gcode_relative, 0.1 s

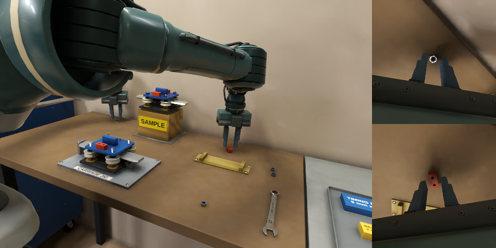R 596 -315 32, -1 0 -100, 47 -88 0, 27. L 644 240 25, 17 10 -98, 50 -87 0, 24. Base. Camera -208 -483 365, 87 38 -32, 41 -91 6

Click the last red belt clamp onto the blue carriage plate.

G4 P0
